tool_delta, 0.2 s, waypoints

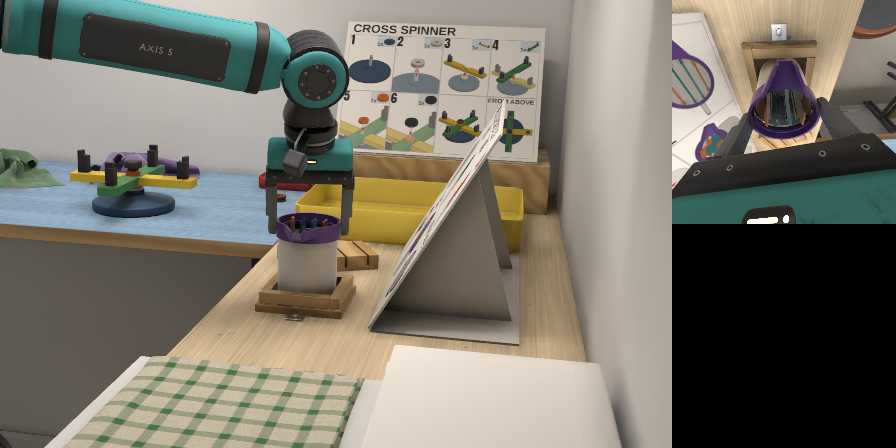R -28 308 1237, -1 96 27, -100 0 -2, 88. Camera 422, 1 24 97, 100 -3 0

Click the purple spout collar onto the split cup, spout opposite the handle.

R501500503500500500490
